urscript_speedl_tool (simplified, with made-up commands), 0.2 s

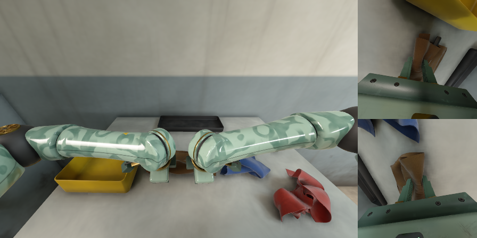R 68 382 276, 0 90 43, 3 43 -90, 26. L -54 380 276, 0 91 42, -3 -42 90, 26. Base. Head 0 32. Camera 1243, 0 52 85, 100 0 0

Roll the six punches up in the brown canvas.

right: speedl(in_tool([0.001, -0.013, -0.002, 0.00, 0.00, 0.00]), a=5)
right: rq_move(188)
left: speedl(in_tool([0.000, 0.010, 0.002, 0.00, 0.00, 0.00]), a=5)
left: rq_move(190)
set_base([0.000, 0.000, 0.00])
set_head([0.00, 0.00])
